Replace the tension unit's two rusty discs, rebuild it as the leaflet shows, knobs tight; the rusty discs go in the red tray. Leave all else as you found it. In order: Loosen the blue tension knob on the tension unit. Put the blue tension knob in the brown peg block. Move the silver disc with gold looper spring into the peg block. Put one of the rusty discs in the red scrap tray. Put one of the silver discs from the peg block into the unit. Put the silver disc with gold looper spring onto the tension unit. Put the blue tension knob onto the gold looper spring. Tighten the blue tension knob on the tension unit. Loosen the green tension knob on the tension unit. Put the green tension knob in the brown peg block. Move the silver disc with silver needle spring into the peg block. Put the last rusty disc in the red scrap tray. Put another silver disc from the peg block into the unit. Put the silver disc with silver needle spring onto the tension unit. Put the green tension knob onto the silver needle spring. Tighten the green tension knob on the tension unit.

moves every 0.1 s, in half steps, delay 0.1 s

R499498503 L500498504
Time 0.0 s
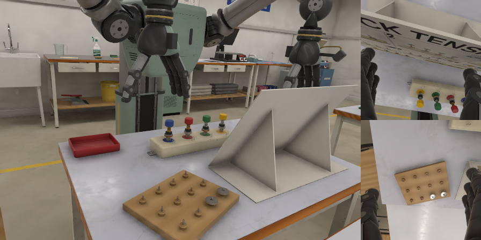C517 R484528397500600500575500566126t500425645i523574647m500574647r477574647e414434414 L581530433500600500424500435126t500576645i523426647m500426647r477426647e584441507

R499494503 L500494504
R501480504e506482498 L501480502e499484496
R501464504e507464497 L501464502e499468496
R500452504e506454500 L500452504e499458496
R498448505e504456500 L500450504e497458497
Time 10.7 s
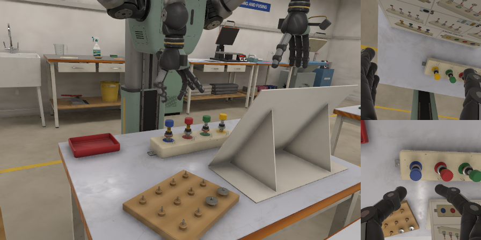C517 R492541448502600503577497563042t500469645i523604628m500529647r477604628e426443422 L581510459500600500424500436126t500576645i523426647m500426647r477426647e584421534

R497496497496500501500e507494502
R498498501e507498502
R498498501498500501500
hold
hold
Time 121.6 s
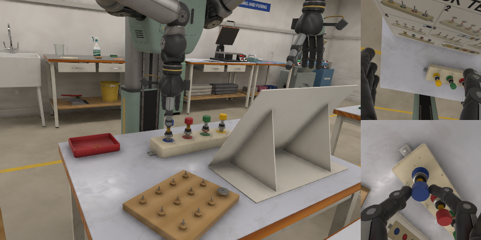C517 R491560447500600500508500600024t500478645i523604628m500519647r477604628e430460418 L590509454500600500424500436126t500576645i523426647m500426647r477426647e582423529

R499498503500606500500t500510496m500491497e500504500
R500498504500606500500
R501498504500606500500
R501498504500606500500e511492500
R501496502500604500500e513480501
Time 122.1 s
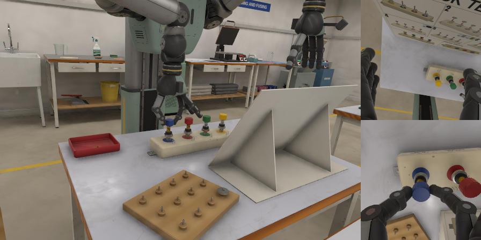C517 R491560447500600500589500546023t500479644i523604628m500519647r477604628e430462418 L590509454500600500424500436126t500576645i523426647m500426647r477426647e581423529

R501496502500604500500
R501498502500608500500e504502500
R501498502500600500500
R501496502500572500500
R501496502500538500500
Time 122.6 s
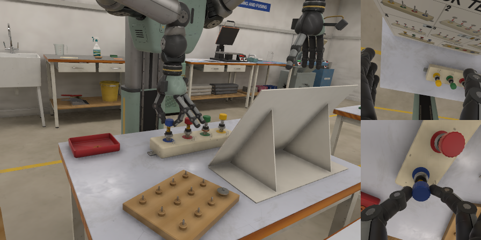C517 R491560447500600500587500451023t500479644i523604628m500520647r477604628e431460418 L590509454500600500424500436126t500576645i523426647m500426647r477426647e582422529

R499498503500524500500
R499496503500522500500
R501496502500522500500
R501498502500522500500
R499496503500522500500
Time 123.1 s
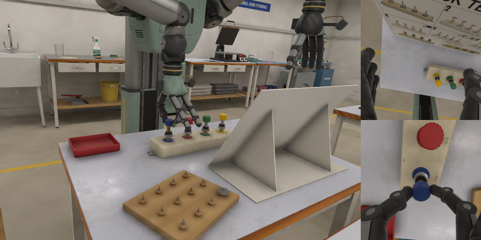C517 R491560447500600500570500429023t500479644i523604628m500520647r477604628e430461418 L590509454500600500424500436126t500576645i523426647m500426647r477426647e582422529

R501496502500520500500
R501498504500516500500e494546500
R499498503500512500500e484574502
Rt500502501m500497499
R498498501t500503502m500495499
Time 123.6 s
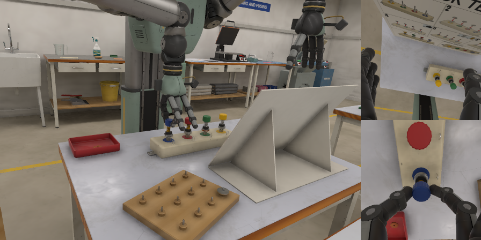C517 R491560447500600500557500418023t500479644i523604628m500520647r477604628e428470418 L590509454500600500424500436126t500576645i523426647m500426647r477426647e582423529

Rt500504502m500493498
Rt500507501m500492497
Rt500486500m500508499
Rt500483498m500510499
Rt500488496m500510499
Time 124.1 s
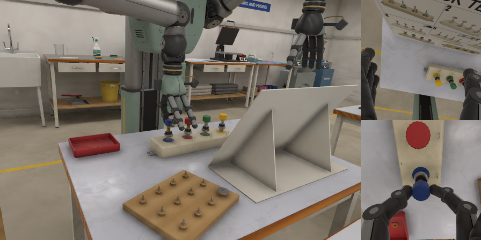C517 R491560447500600500557500418026t500477647i523604628m500521647r477604628e427471419 L590509454500600500424500436126t500576645i523426647m500426647r477426647e582423529

Rt500491497m500508500
Rt500500499m500502500
Rt500502501
Rt500504501
hold
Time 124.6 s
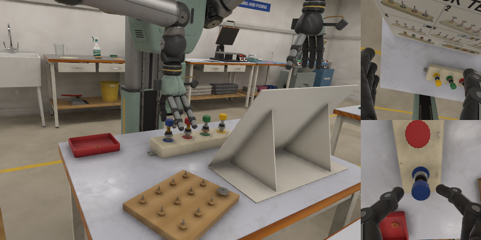C517 R491560447500600500557500418048t500466645i523604628m500531646r477604628e427471419 L590509454500600500424500436126t500576645i523426647m500426647r477426647e582423529

Rt500502500
hold
hold
R501498504500454500500e512474498
R501498504500410500500e518436497
R501496504498396501500e525430499
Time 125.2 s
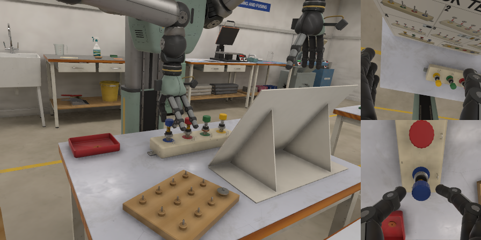C517 R491560447500600500568500426044t500468645i523604628m500530646r477604628e428469418 L590509454500600500424500436126t500576645i523426647m500426647r477426647e582422529

R500496504498394501500
R499496503500394500500e504484500
R499498503500394500500
R499498503500392500500
R499500503500394500500e507494502
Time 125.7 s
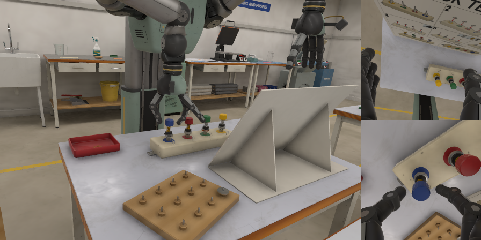C517 R491560447500600500598500518044t500468645i523604628m500530646r477604628e431458418 L590509454500600500424500436126t500576645i523426647m500426647r477426647e582422529

R499498503500392500500
R499498503498394501500
R501498502497394499500e504492500
R501498502500392500500
R499498503500392500500
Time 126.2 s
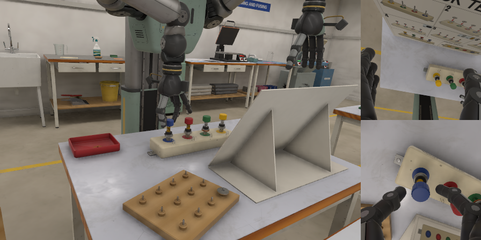C517 R491560447500600500536500593044t500468645i523604628m500530646r477604628e432457419 L590509454500600500424500436126t500576645i523426647m500426647r477426647e582423529

R498498501500392500500
R498498501498392501500
R501498502498394501500
R501498502500392500500
R501496502500394500500e504492500
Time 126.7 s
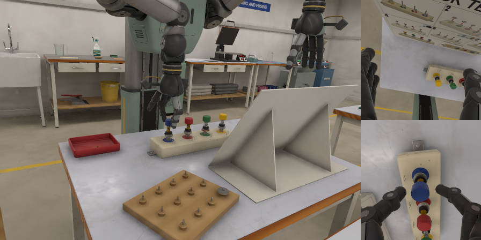C517 R491560447500600500448500585044t500468645i523604628m500530646r477604628e432456419 L590509454500600500424500436126t500576645i523426647m500426647r477426647e582423529

R499498503499394498500
R499498503499392498500
R499498503500392500500e507490502
R501498502498394501500
R503498503498392501500
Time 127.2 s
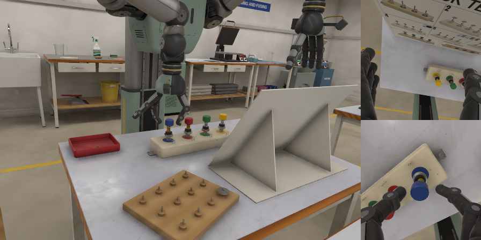C517 R491560446500600500400500491044t500468645i523604628m500530646r477604628e432454419 L590509454500600500424500436126t500576645i523426647m500426647r477426647e582423529

R501498504500392500500e511492502
R501498504500392500500
R499498503500392500500
R499498503499390498500e503492503
R501498502499400498500
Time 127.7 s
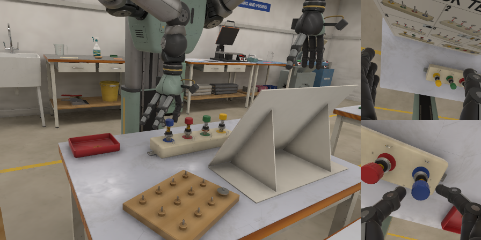C517 R491560447499600500457500410044t500468645i523604628m500530646r477604628e434452419 L590509454500600500424500436126t500576645i523426647m500426647r477426647e582422529

R501498504500430500500
R501496504500462500500
R501498502498474501500
R499498503498478501500
R499498503500480500500
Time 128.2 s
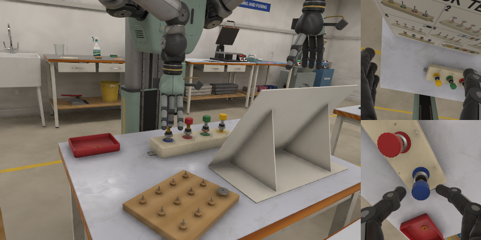C517 R491560447500600500515500401044t500468645i523604628m500530646r477604628e434450419 L590509454500600500424500436126t500576645i523426647m500426647r477426647e582423529

R499498503500480500500
R501498502500480500500e509492501
R501498504500478500500e514482503
R506502510500476500500e546438514
R503500507500480500500e571396533
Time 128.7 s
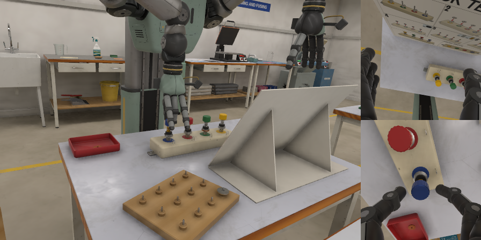C517 R491560447500600500534500406044t500468645i523604628m500530646r477604628e436448420 L590509454500600500424500436126t500576645i523426647m500426647r477426647e582422529

R497494499e548422529
Re513472512
hold
hold
hold
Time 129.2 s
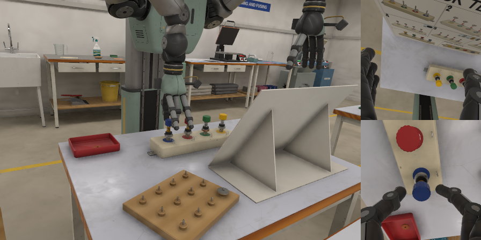C517 R491560447500600500542500409044t500468645i523604628m500530646r477604628e445433425 L590509454500600500424500436126t500576645i523426647m500426647r477426647e582423529

Rt500502500
Rt500514500m500489501
hold
Rm500489500
Rm500493500
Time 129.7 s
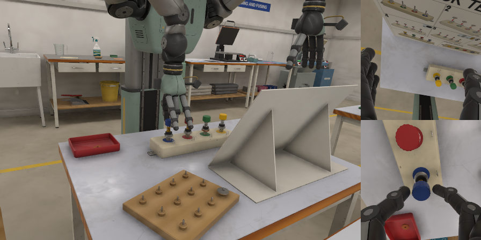C517 R491560447500600500542500409029t500477645i523604628m500523647r477604628e445433425 L590509454500600500424500436126t500576645i523426647m500426647r477426647e582423529

Rt500506499m500492499
Rt500509498m500487497
Rt500511497m500484495
Rt500513496m500482494
Rt500515495
Rt500517494
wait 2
R500500500500544500500e471544481
R500500500500590500500e445584468
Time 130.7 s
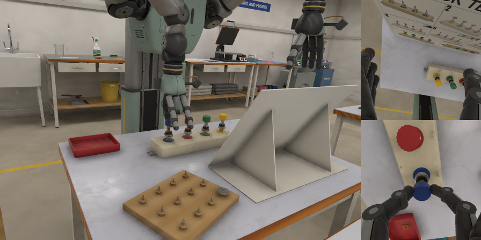C517 R491560447500600500542500409022t500481646i523604628m500520648r477604628e445433425 L590509454500600500424500436126t500576645i523426647m500426647r477426647e582423529

R497498499500606500500e442596471
R497498497500608500500e464574484
R496500500500608500500
R496500500498608501500t500501499m500494498
R496500500501608502500t500502498m500491496
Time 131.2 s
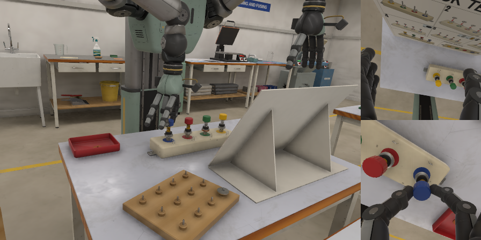C517 R492560447501600500452500412022t500481646i523604628m500521648r477604628e434451419 L590509454500600500424500436126t500576645i523426647m500426647r477426647e582422529

R494500502503608501500t500504497m500488495e500506500
R497500503500608500500t500508496m500485494
R498498505500606500500t500512496m500483494
R498498505500606500500t500515495
R500498504500606500500e502504499
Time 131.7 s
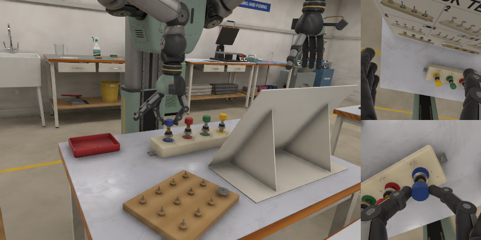C517 R491560446500600500400500495023t500478645i523604628m500518647r477604628e432454419 L590509454500600501424500436126t500576645i523426647m500426647r477426647e582422529

R500498504500608500500
R500498504500606500500
R500498504500606500500
R500498504500608500500e499504498
R500498504500606500500e506494500
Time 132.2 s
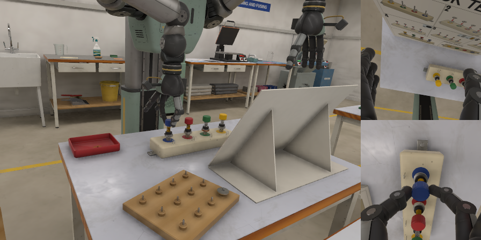C517 R491560447500600499443500582022t500479645i523604628m500519647r477604628e431457419 L590509454500600500424500436126t500576645i523426647m500426647r477426647e582422529

R500498504500608500500
R501498504502606499500e500502500
R501498504502608499500
R501498504500606500500
R501498502500606500500e502506499
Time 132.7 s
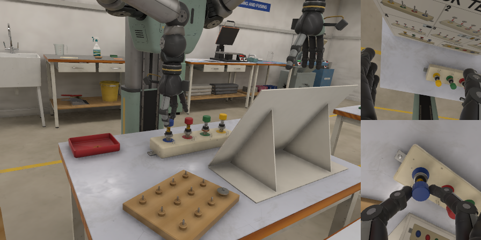C517 R491560447500600500531500595022t500479645i523604628m500519647r477604628e431457419 L590509454500600500424500436126t500576645i523426647m500426647r477426647e582423529

R501498502500608500500t500504500m500496499
R501498502500608500500t500506500m500494499
R501498502500606500500t500508500m500490498e502504499
R501500502500608500500t500511499m500487497
R501500502500606500500t500513497m500483495
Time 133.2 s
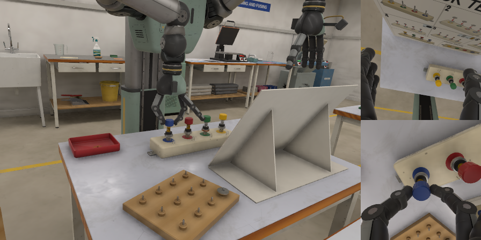C517 R491560447500600500599500514023t500480646i523604628m500521648r477604628e431459418 L590509454500600500424500436126t500576645i523426647m500426647r477426647e582423529

R501500502500606500500t500514495m500482494e502510499
R502500499500608500500
R502500499500600500500
R500500500500564500500
hold
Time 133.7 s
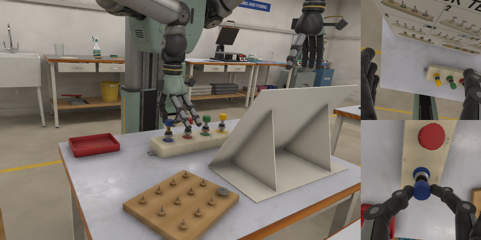C517 R491560447500600500572500431022t500481647i523604628m500520648r477604628e431461418 L590509454500600500424500436126t500576645i523426647m500426647r477426647e582423529

hold
R500500500500500500500
Rt500490500m500510500
Rt500482499m500512500
Rt500483498
Rt500484498m500508500
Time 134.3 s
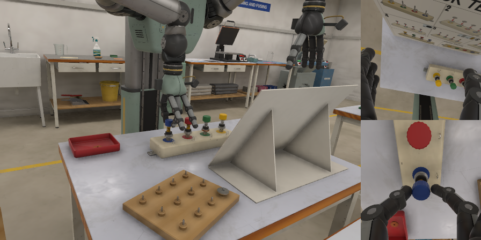C517 R491560447500600500558500418034t500474646i523604628m500526648r477604628e430462418 L590509454500600500424500436126t500576645i523426647m500426647r477426647e582423529

Rt500496499m500501499
Rt500503500m500498499
Rt500506500
Rt500505500
hold
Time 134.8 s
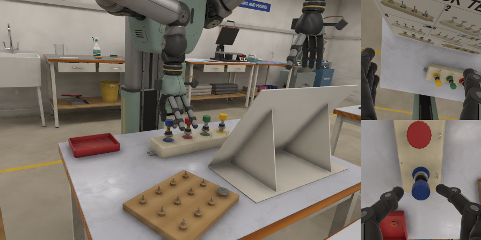C517 R491560447500600500558500419048t500465645i523604628m500530647r477604628e430462418 L590509454500600500424500436126t500576645i523426647m500426647r477426647e582422529

Rt500502500
hold
hold
R499498503499454498500
R499498503499410498500e505492502
R500498504498396501500
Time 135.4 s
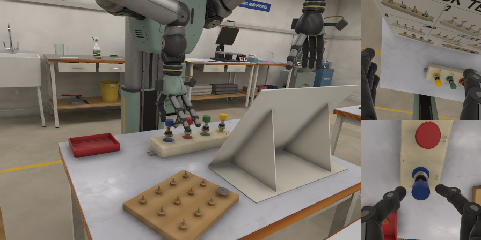C517 R491560447500600500576500435044t500468645i523604628m500530647r477604628e430462418 L590509454500600500424500436126t500576645i523426647m500426647r477426647e582422529

R501498504498394501500
R499500503500392500500
R499498503500392500500e503494501
R499498503500392500500
R499498503498392501500e504490499
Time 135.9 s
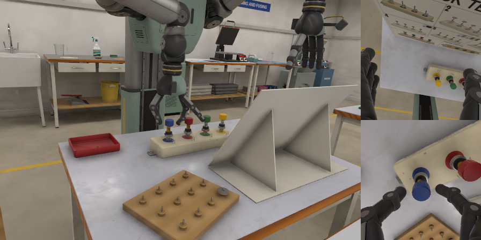C517 R491560447500600500596500529044t500468645i523604628m500530647r477604628e430460418 L590510454500600500424500436126t500576645i523426647m500426647r477426647e582423529

R499498503498392501500
R501498504500394500500
R499500503500394500500e504492500
R498498501500392500500
R501498502500392500500
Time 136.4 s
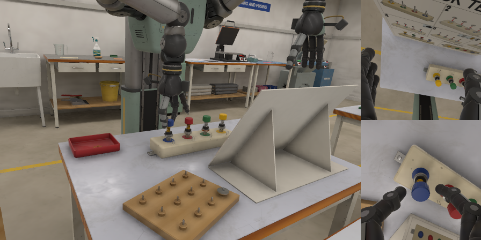C517 R491560447500600500525500597044t500468645i523604628m500530647r477604628e431458418 L590509454500600500424500436126t500576645i523426647m500426647r477426647e582423529

R501498502499392498500e503492501
R499498503497394499500
R499498503498394501500
R501498502500394500500e504492500
R501498502500394500500
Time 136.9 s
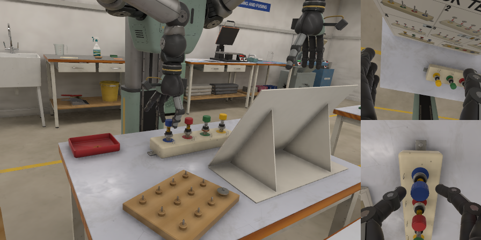C517 R491560447500600500431500572044t500468645i523604628m500530647r477604628e432456419 L590509454500600500424500436126t500576645i523426647m500426647r477426647e582423529

R501498502498390501500
R499498503498394501500e506490500
R499498503500392500500
R501498502500392500500
R501498504499394498500e507490502
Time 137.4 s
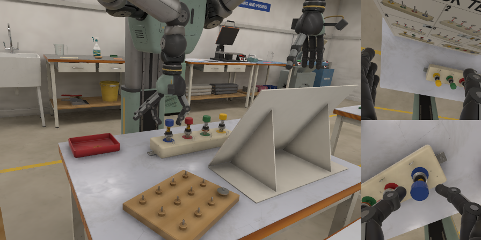C517 R491560446499600500401499488044t500468645i523604628m500530647r477604628e433453419 L590509454500600500424500436126t500576645i523426647m500426647r477426647e582423529

R501498504499392498500
R501498502500392500500
R501498502500394500500e497514499
R501498502500394500500
R499500503498398501500
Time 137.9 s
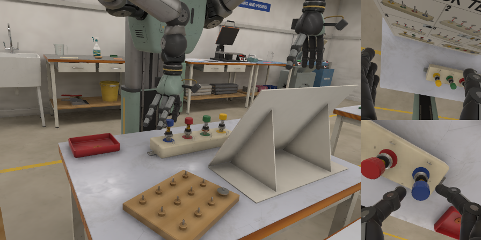C517 R491560446500600500467500406044t500468645i523604628m500530647r477604628e433453419 L590509454500600500424500436126t500576645i523426647m500426647r477426647e582423529

R501498504497428499500
R500498504500460500500
R499498503500476500500
R499498503500478500500
R499498503500478500500
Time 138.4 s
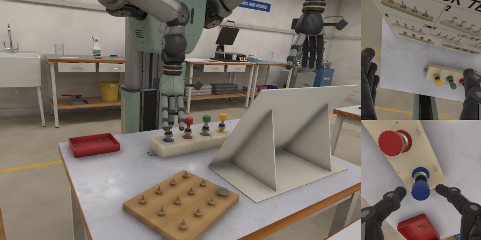C517 R491560447500600500518500402044t500468645i523604628m500530647r477604628e433453419 L590509454500600500424500436126t500576645i523426647m500426647r477426647e582423529

R501498502500478500500e514486503
R501498504500478500500e517474504
R505498507500478500500e526460507
R507500512500478500500e564414522
R502498506498484501500e578394534
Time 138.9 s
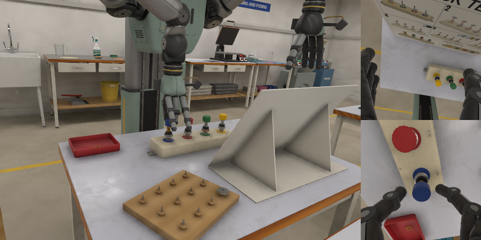C517 R491560447500600500537500407044t500468645i523604628m500530647r477604628e436447420 L590509454500600501424500436126t500576645i523426647m500426647r477426647e582423529

R497494499e545434528
hold
hold
hold
hold
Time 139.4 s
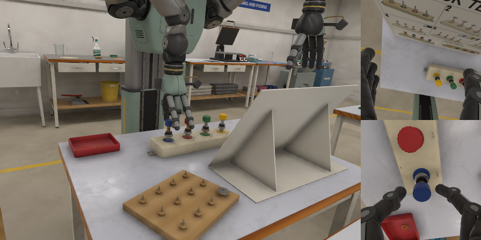C517 R491560447500600499543500410044t500468645i523604628m500530647r477604628e446433425 L590509454500600500424500436126t500576645i523426647m500426647r477426647e582423529

Rt500507500m500493500
Rt500514500m500487500
Rm500488500
Rm500492499
Rm500492499
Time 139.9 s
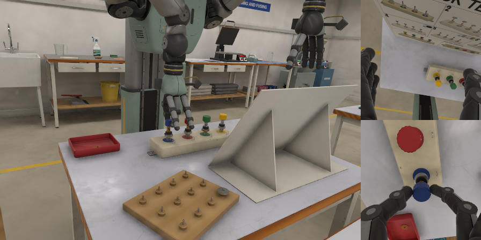C517 R492560447500600499543500410024t500479645i523604628m500521648r477604628e446433425 L590509454500600500424500436126t500576645i523426647m500426647r477426647e581423529

Rt500506499m500489497
Rt500508498m500485495
Rt500510497m500482494
Rt500512496m500482493
Rt500514495
Rt500515494
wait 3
R497500499500542500500e469546480
R497500497502588499500e438584468
R495500498502606499500e442590473
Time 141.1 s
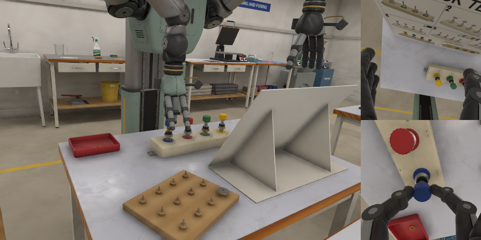C517 R492560447500600500522500403022t500481645i523604628m500520648r477604628e443437423 L590509454500600500424500435126t500576645i523426647m500426647r477426647e582423529

R495500498500608500500
R496500500498606501500t500502500m500493498
R494498502499608503500m500491498
R494500502501608502500t500505499m500488497
R495500504502608499500t500509497m500485495
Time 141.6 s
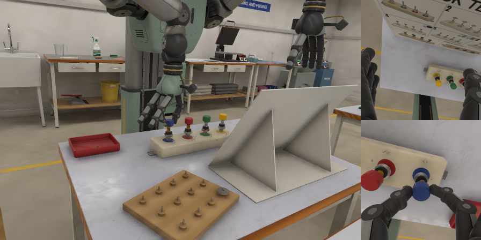C517 R491560446500600500428500430023t500479646i523604628m500519648r477604628e435450419 L590509454500600500424500436126t500576645i523426647m500426647r477426647e582422529

R496500506500606500500t500512496m500483494
R496500506501606502500t500514495m500482493e506506500
R498500505501604502500
R498500507500604500500
R498500507500606500500t500504499m500497499e499508498
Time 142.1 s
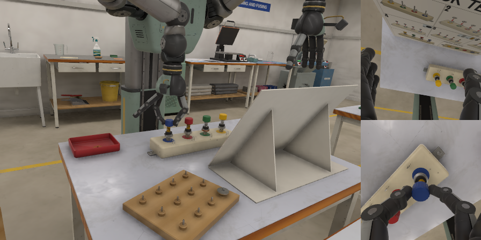C517 R491560446500600500403500524022t500479646i523604628m500518647r477604628e433453419 L590509454500600500424500436126t500576645i523426647m500426647r477426647e582422529

R498500507502606499500t500506498m500496498
R500500506500608500500t500509497m500493498e501506497
R500500506501608502500t500512496m500490497
R500500506501606502500t500515495m500488496
R500500506500606500500t500517494m500485495e504504499
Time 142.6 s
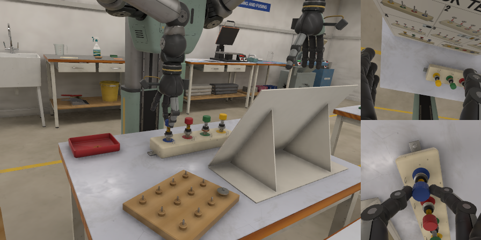C517 R491560446500600500469500595022t500479646i523604628m500519647r477604628e432456419 L590509454500600500424500436126t500576645i523426647m500426647r477426647e582423529

R502500506500608500500
R502498506502606499500
R502498506501608497500t500503499m500494499e498506501
R504500505500608500500t500504499m500491498
R503500503500606500500t500505498m500487496
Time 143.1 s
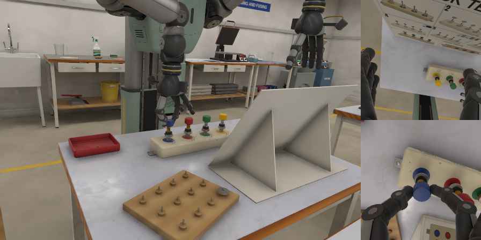C517 R491560447500600500565500576023t500480646i523604628m500520648r477604628e431457418 L590509454500600500424500436126t500576645i523426647m500426647r477426647e582422529

R503500501500608500500t500508498m500484495
R503500501500606500500t500511497m500482494e502506499
R502500499500606500500t500513496
R500500500500608500500
R500500500500608500500e504506500
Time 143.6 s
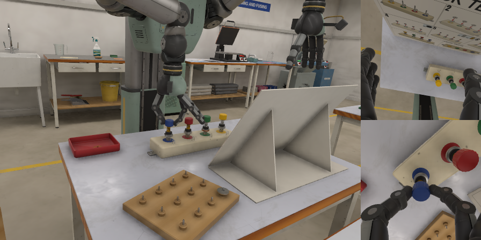C517 R491560447500600500600500495022t500479646i523604628m500519647r477604628e431460418 L590509454500600500424500436126t500576645i523426647m500426647r477426647e582423529

R500500500500608500500
R499500498500598500500
R497500499500562500500t500504499m500495498
R498500501498522501500t500506498m500493497
Rt500508497m500490496
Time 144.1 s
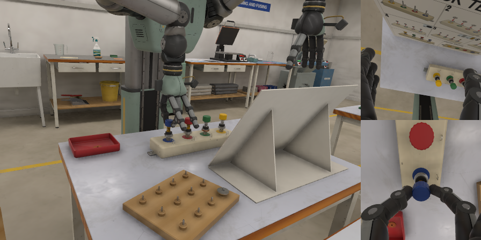C517 R491560447500600500559500420023t500479646i523604628m500520648r477604628e430462418 L590509454500600500424500436126t500576645i523426647m500426647r477426647e582422529

R498500501500500500500t500511496m500487495
Rt500513495m500484494
Rt500497498m500500498
Rt500484498m500507498
Rt500484498m500509498
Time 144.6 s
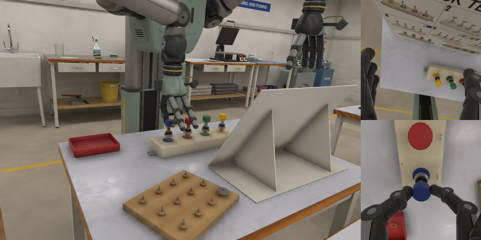C517 R491561447500600500559500419025t500478645i523604628m500521646r477604628e430462418 L590509454500600500424500436126t500576645i523426647m500426647r477426647e582422529

Rt500482499m500512500
Rt500495501m500507501
Rt500502502m500502502
R501498502t500506501m500499501
hold
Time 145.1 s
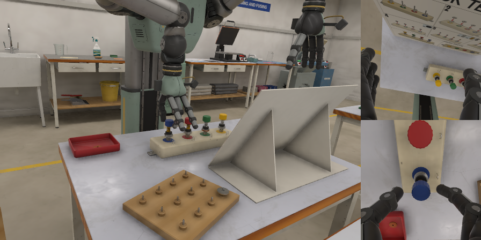C517 R491561447500600500559500419050t500464644i523604628m500531646r477604628e430462418 L590509454500600500424500436126t500576645i523426647m500426647r477426647e582422529

hold
Rm500499500
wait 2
R500498504500454500500e504494500
R500498504498410501500
R499498503498394501500e506492500
